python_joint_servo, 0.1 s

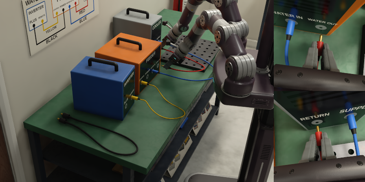R joints 48 36 45 76 121 21 33, 457 -523 957, 59 -19 -79, -31 -95 0, 14. L joints -64 59 16 69 111 -26 108, 392 -288 958, 54 -18 -83, -31 -95 1, 14. Torso joints 829. Base. Camera 283 1579 2019, 12 -82 -55, -99 -16 2
right.servo_j([0.830, 0.628, 0.793, 1.320, 2.113, 0.366, 0.579])
right.gripper.move(0.014)
left.servo_j([-1.117, 1.022, 0.286, 1.213, 1.939, -0.446, 1.877])
left.gripper.move(0.014)
torso.move(0.829)
base.move(0.000, 0.000, 0.000)

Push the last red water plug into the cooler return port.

right.servo_j([0.819, 0.655, 0.770, 1.303, 2.103, 0.355, 0.600])
right.gripper.move(0.000)
left.servo_j([-1.117, 1.021, 0.287, 1.214, 1.939, -0.445, 1.877])
left.gripper.move(0.000)
